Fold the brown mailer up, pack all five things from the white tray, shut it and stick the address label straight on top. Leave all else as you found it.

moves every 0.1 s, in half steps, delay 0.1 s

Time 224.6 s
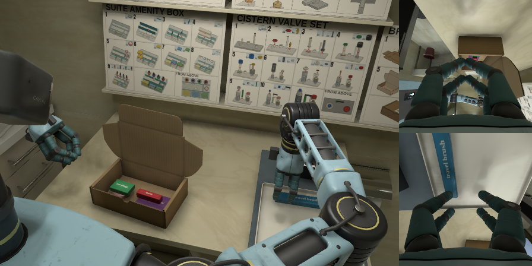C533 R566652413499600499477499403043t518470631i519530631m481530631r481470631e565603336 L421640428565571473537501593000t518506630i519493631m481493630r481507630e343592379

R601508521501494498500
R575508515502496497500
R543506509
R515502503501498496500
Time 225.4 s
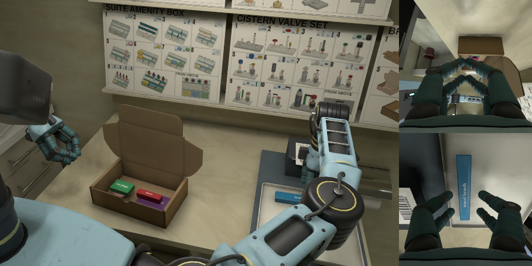C533 R584654417500600500481500402043t518470631i519530631m481530631r481470631e560603344 L421640428565571473537501593000t518506630i519493631m481493630r481507630e343592379

R498556499500498500500
R497570498
R497562498t500506500i500494500m500494500r500506500
R498540496t500512500i500488500m500488500r500512500
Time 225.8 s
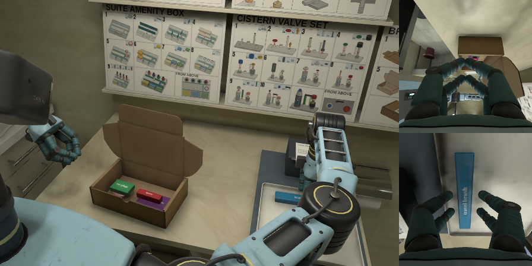C533 R584662417500600499481499402043t518471631i519530631m481530631r481471631e559606345 L421640428565571473537501593000t518506630i519493631m481493630r481507630e343592379

R500520497t500508500
Rt500504499i500494499m500494499r500506499 Li500504498
Rt500508497i500488496m500489496r500512496
Rt500513495i500482493m500482493r500519493
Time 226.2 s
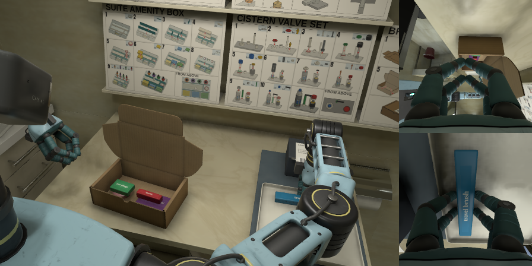C533 R584666417500600500481500402027t518479631i519522631m481521631r481478631e559608345 L421640428565571473537501593000t518506630i519493630m481493630r481507630e343592379

R500500497i500482493
R498490496r500519493
R498474496
R500448497
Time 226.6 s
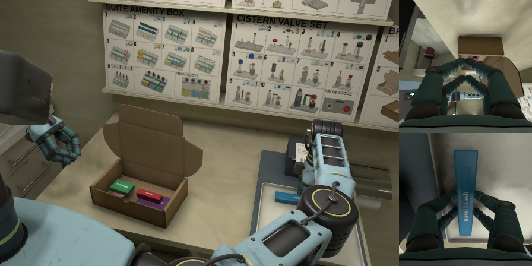C533 R584666418500600500481500402024t518480630i519521631m481520630r481480631e559608345 L421640428565571473537501593000t518506630i519493630m481493630r481507630e343592379

R495426496 Li500503499
R483422493
R464432489500502500500
R432454481500504500500e522484469
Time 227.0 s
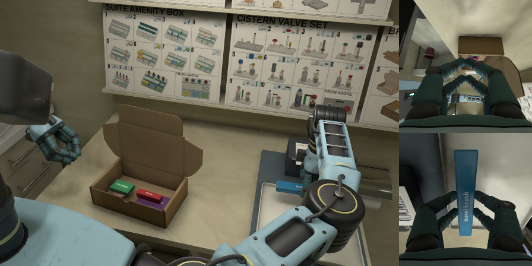C533 R582654417500600500481500402024t518480630i519521631m481520630r481480631e560604344 L421640428565571473537501593000t518506630i519493630m481493630r481507630e343592379

R404474475500506500500e526490464
R385488471499508502500
R377494468499508502500
R375494468500508503500
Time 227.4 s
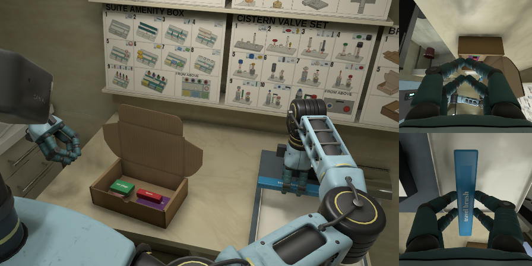C533 R566649414501600500478501403024t518480630i519521631m481520630r481480631e564601337 L421640428565571473537501593000t518506630i519493630m481493630r481507630e343592379

R375494468500510503500
R374494470499510504500
R376494469498510503500
R376494469498508503500 Lr500496499
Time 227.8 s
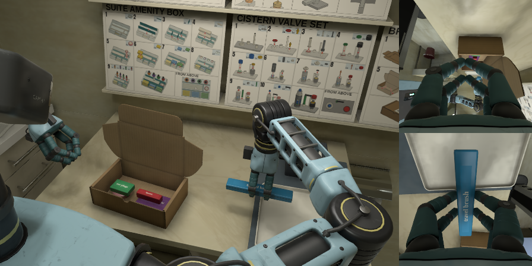C533 R545648409501600501472501404024t518480630i519521631m481520630r481480631e566602335 L421640428565571473537501593000t518506630i519493630m481493630r481507630e343592379

R375494468499508502500
R374494470499508502500
R375494471499508502500
R376496479498508503500
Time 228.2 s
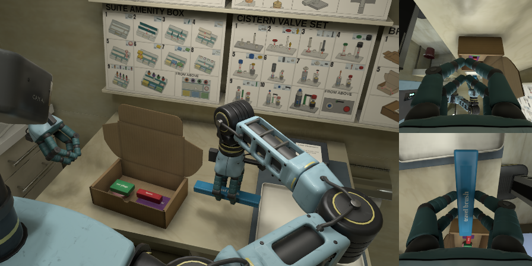C533 R523647404501600501467501405024t518480630i519521631m481520630r481480631e564602338 L421640428565571473537501593000t518506630i519493630m481493631r481506631e343592379

R378496491498508503500e458496558
R381498507500506503500e446492567
R384498524
R387500539
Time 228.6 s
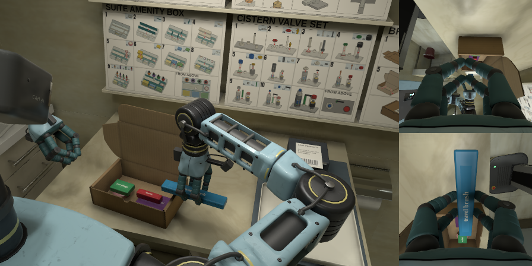C533 R503647403501600500463500407024t518480630i519521631m481520630r481480631e557602348 L421640428565571473537501593000t518506630i519493630m481493631r481506631e343592379

R390500553
R390502559
R391502562
R392502560502500501500
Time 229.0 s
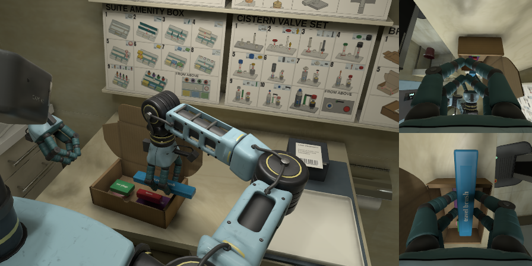C533 R483647413500600499463500407024t518480630i519521631m481520630r481480631e542601361 L421640428565571473537501593000t518506630i519493630m481493631r481506631e343592379

R397502556
R429502537
R464500519 Lr500497498
hold
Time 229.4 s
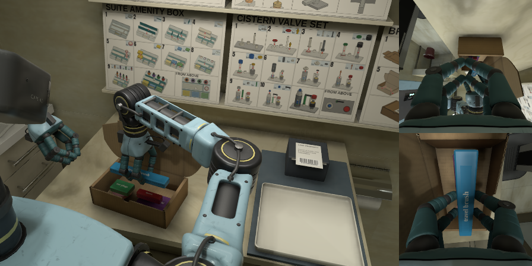C533 R467648421501600499463499407024t518480630i519521631m481520630r481480631e524600369 L421640428565571473537501593000t518506630i519493630m481493631r481506631e343592379

Lm500503498
hold
hold
Lm500503499
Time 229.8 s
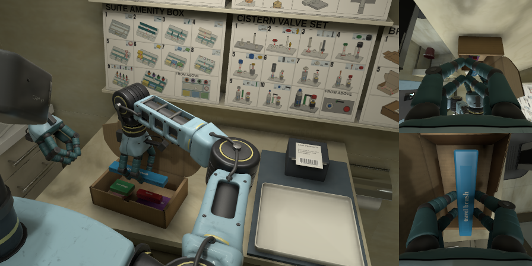C533 R467648422500600500463500407024t518480630i519521631m481520630r481480631e522600369 L421640428565571473537501593000t518506630i519493630m481493630r481507630e343592379

Lr500497499
hold
hold
R502528497 L531504485
R501554498 L559512473501500498500
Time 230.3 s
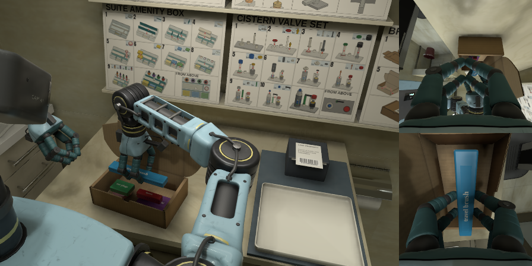C533 R467648422500600500463500407024t518480630i519521631m481520630r481480631e522600369 L421640428565571473537501593000t518506630i519493630m481493630r481507630e343592379

R501568498 L576520466
R504558498 L576526466
R502542497 L567532469501498498500
R501526496 L553534474
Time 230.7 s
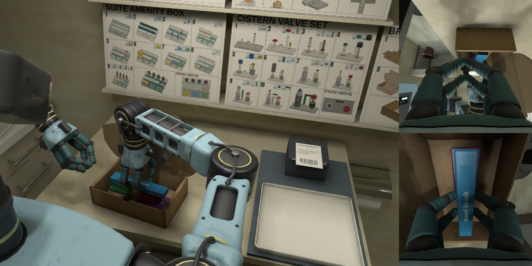C533 R467659422500600500463500407024t518480630i519521631m481520630r481480631e523605369 L433644423565571473537501593000t518506630i519493630m481493630r481507630e346592382

L535526483r500496499
R501504498t500508498i500486495m500486495r500514495 L517514490
Rt500503500i500495499m500495499r500505499
Rt500499500i500501500m500501500r500499500
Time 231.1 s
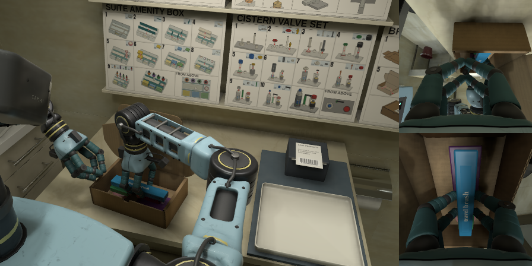C533 R467661422500600500463500407025t518480630i519521630m481520630r481479631e523606369 L439648421566570474537500593000t518506630i519493630m481493630r481506630e348593384

Rt500497500i500503500m500503500r500497500
Rt500495500i500505500m500505500r500495500
hold
hold
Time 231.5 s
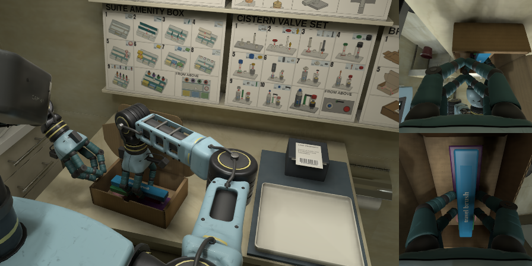C533 R467661422500600500463500407033t518476631i519525631m481524631r481476631e523606369 L439648421566570474537500593000t518506630i519493630m481493630r481506630e348593384

Rt500498500m500502500r500498500
Ri500501500
hold
R502492497
R502464497t500499500
R502430497t500504500i500496500m500496500r500505500
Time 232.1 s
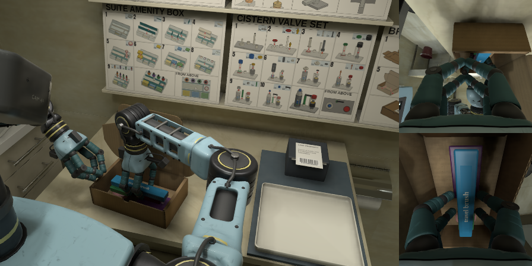C533 R467661422500600500463500407037t518473631i519527631m481527631r481473631e523606369 L439648421566570474537500593000t518506630i519493630m481493630r481506630e348593384

R504404495
R506390495t500504500i500496500m500496500
R510384493t500504500i500496500m500496500r500505500
R513380492t500504500i500496500m500496500r500504500
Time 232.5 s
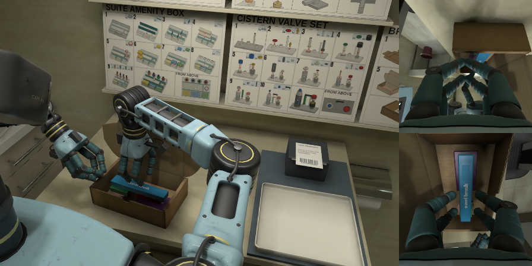C533 R467647422500600501463501407030t518477631i519524631m481523631r481477631e523600369 L439648421566570474537500593000t518506630i519493630m481493630r481506630e348593384

R516380492t500504500i500496500m500496500r500504500
R517380493t500504500i500496500m500496500r500504500e490426490
R518384499t500504500i500496500m500496500r500504500e483414485
R521390508501500498500t500504500i500496500m500496500r500504500e475418484
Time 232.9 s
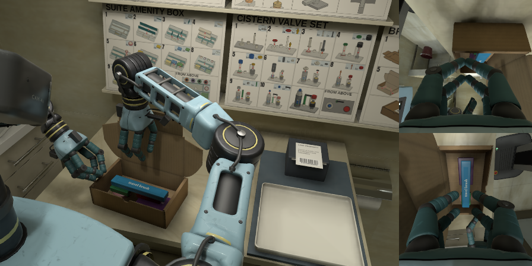C533 R470626421500600500463500407021t518482631i519519631m481519631r481482631e523589368 L439648421566570474537500593000t518506630i519493630m481493630r481506630e348593384

R526402532505500496500t500504500i500496500m500496500r500504500
R532416555511500495500t500504500i500496500m500496500r500504500
R536436576518500496500t500504500i500496500m500496500r500504500
R537456581521500498500t500504500i500496500m500496500r500504500
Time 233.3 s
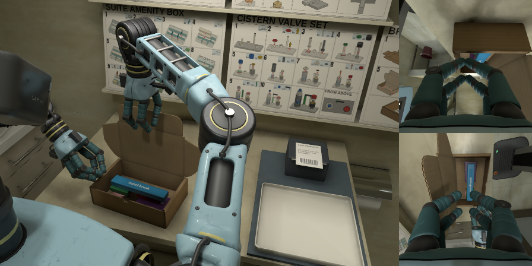C533 R474608426501600503463503407011t518487631i519515631m481514631r481486631e517577366 L439648421566570474537500593000t518506630i519493630m481493630r481506630e348593384

R527474559517500497500t500504500i500496500m500496500r500504500
R516490529t500504500i500496500m500496500r500504500
Rt500504500i500496500m500496500r500504500
Rt500504500i500496500m500496500r500504500
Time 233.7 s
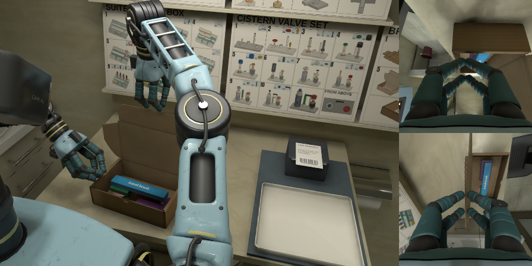C533 R478602437502599511463511408002t518492631i519510631m481510631r481491631e508574366 L439648421566570474537500593000t518506630i519493630m481493630r481506630e348593384

R502500497i500496500m500496500r500504500
R502502497t500501500i500499500m500499500r500501500
R502512497497500500500t500504499i500495498m500495498r500505498 L502506497
R502524494496500499500i500494498r500506498 L502512497
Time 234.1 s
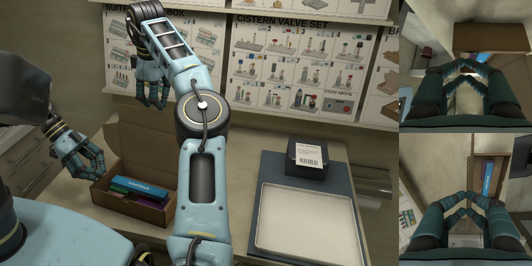C533 R479602438503599512463512408000t518494631i519508631m481507631r481493631e508575366 L439648421566570474537500593000t518506630i519493630m481493630r481506630e348593384

R501528488496500499500 L502518497
R499524482496500499500t500504498i500494498m500495498 L502518497
R494514474 L502512497
R492510470497500500500t500505498i500492496m500492497r500508496 L502508497502500501500
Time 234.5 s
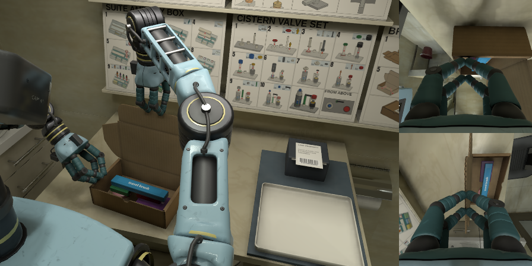C533 R478606437503599510463510408000t518496631i519506631m481506630r481495631e510576366 L439650421566570474537500593000t518506630i519493630m481493630r481506630e348594384

R491510469 Li500503499
R491512471 Lt500487493i500519490m500520489r500481489
R491514471 Lt500476485i500533476m500534475r500467475
R491516471500500500500 Lt500471480i500539466m500539466r500461466
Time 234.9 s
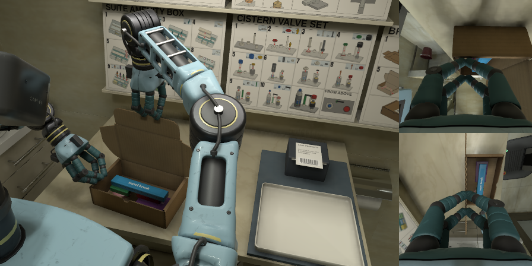C533 R476607431503600509463510407000t518497631i519506631m481505631r481496630e515576366 L440651420566571474536500593000t518505630i519494630m481494630r481505630e348594384

R491518471 Li500539466m500539466
R492522470501500498500
R490526466505500496500 Li500540466
R487534461511500495500
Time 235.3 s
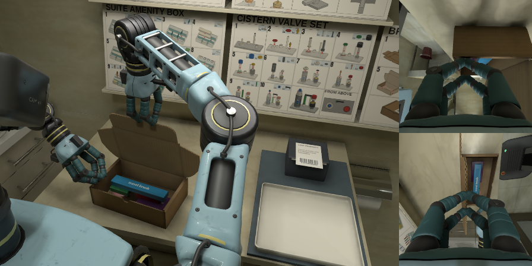C533 R474608426504599510463511408000t518497630i519506630m481506631r481496630e519577365 L440651420566571474536500593000t518503629i519494630m481495630r481504630e349594384

R486546458517500493500 Lt501472481r500461466
R488558462521500491500
R495570476525500489500 Lt500477485i500534474m500533474r500467474
R502572494527500490500r500505498 Li500535473m500534473r500466473
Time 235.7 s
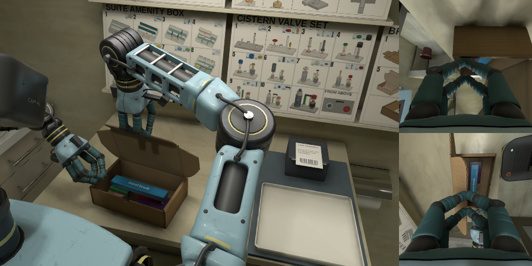C533 R471613419508598520464522409000t518498630i519506630m481506631r481498629e526577363 L440651420566571474536500593000t518503629i519494630m481495630r481504630e349594384

R506568509526500492500 Lt500473481i500540466m500539467r500462467
R509564519523500492500
R511554523517500493500i500491497m500491496r500507497 Li500541466r500461467
R511544523514500495500t501506497i500489495m500489494r500509496 Lm500539466r500461466
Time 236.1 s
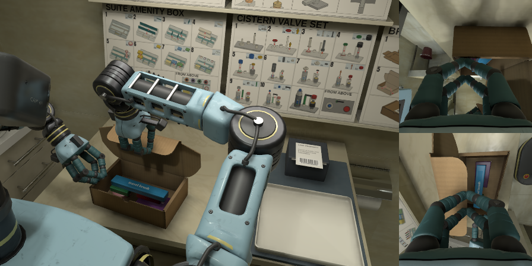C533 R472625420514593535466538414000t518497631i519507631m481507632r481497630e530580363 L440651420566571474536500593000t518503629i519494630m481495630r481504630e349594384

R507528517i500487494m500487493r500510495
R504514508t500508496i500486493m500486493r500511494
R497498490t500509496i500485493m500484493r500513494
R493486473499500502500t500510495i500483492m500483491r500514493 Lt500477485i500535473m500533474r500467474
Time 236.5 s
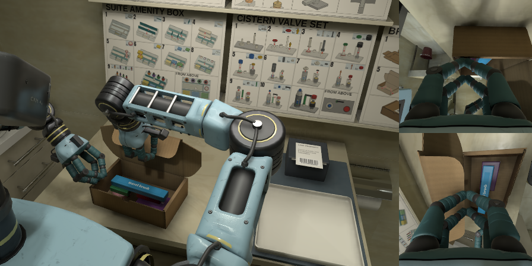C533 R473630423516590540467543416000t518496631i519507631m481507631r481496630e531582363 L440651420566571474536500593000t518503629i519494630m481495630r481504630e349594384

R491474454496500505500t500507496i500487494m500486493r500511495 Lt500483490i500528481m500526482r500474482
R502468440495498514500t500502499i500495498m500495497r500502499 Lt500489494i500519489m500518489r500483489
R536480437495494534500t500501499 Lt500496498i500510495m500508495r500492495
R573496440497488555500i500496498 Lt500501500i500502499m500500499r500500499
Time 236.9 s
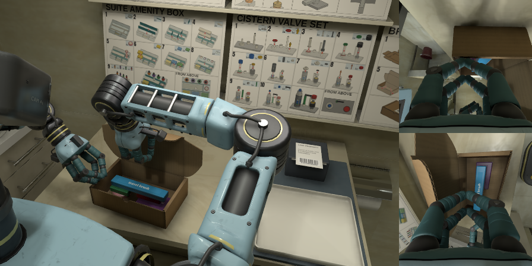C533 R472627416513591539466541416000t518496631i519507631m481508632r481496630e534581362 L440651420566571474536500593000t518504629i519494630m481495630r481505630e349594384

R603512444499486569500
R615518447500484574500m500495498r500503498 Lt501489494i500518490m500517490r500483490
R615522457500486574500 Lt501477485i500533475m500532476r500468476
R613524473500486572500r500503498 L498504499t500472480i500539466m500538467r500462467
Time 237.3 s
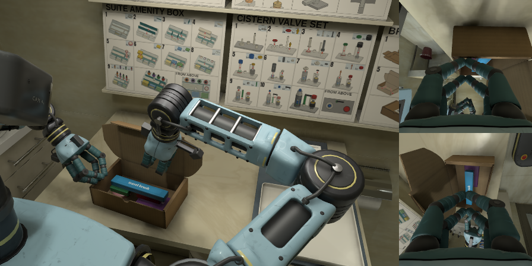C533 R486627406477589538460527412000t518495631i519507631m481508631r481495631e560592343 L440651420566571474536500593000t518505630i519493630m481494629r481506629e348594384

R613528498501488567500i500496498
R614532521501488563500m500496498 Lt500502503i500499502m500498503r500502503
R611532538503490561500t500502499 Li500500502m500499503
R601532551503490557500 Lm500500502r500500502
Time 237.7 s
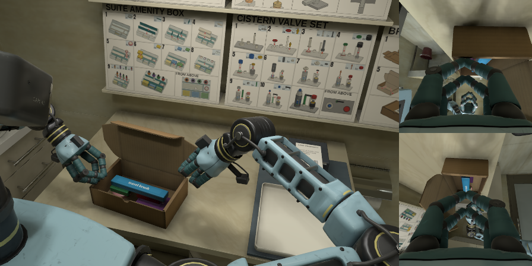C533 R504632404440572534460510409000t518495631i519508631m481508631r481495630e572603318 L440651420566571474536500593000t518504629i519494629m481495629r481505629e348594384

R572526567503494544500e489526539 Lt500495498i500507497m500508496r500492496
R540516581503496527500e479520569 Lt500482489i500525484m500526483r500474483
R513508564r500503499e481514560 Lt501472481i500538470m500539469r500461469
Re488510533 Lt501471479i500540465m500540465r500460465
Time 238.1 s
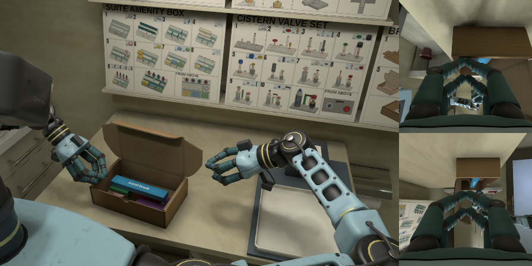C533 R518636415420551532463500407000t518495631i519507631m481508631r481495630e571609321 L440651420566571474536500593000t518505630i519494630m481495630r481505630e348594384

Ri500497498
Lt500473480
hold
hold
